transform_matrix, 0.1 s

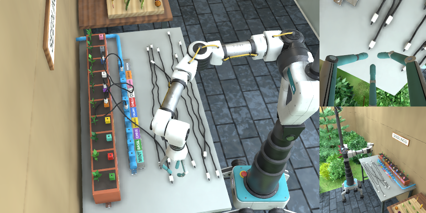R 508 201 906, 0 0 -100, -98 -18 0, 27, tips 0 -20 200, 17 10 200, -17 10 200. Base. Camera 576 955 2294, 0 -62 -78, -100 0 0
matrix: 0.179 -0.984 0.001 0.508 -0.984 -0.179 0.003 0.201 -0.003 -0.001 -1.000 0.906; gripper: 0.027; thumb: 0.000 -0.020 0.200; index: 0.017 0.010 0.200; middle: -0.017 0.010 0.200
base: 0.000 0.000 0.000

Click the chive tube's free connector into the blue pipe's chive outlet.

matrix: 0.171 -0.985 0.000 0.513 -0.985 -0.171 0.004 0.195 -0.004 0.000 -1.000 0.869; index: 0.017 0.011 0.199
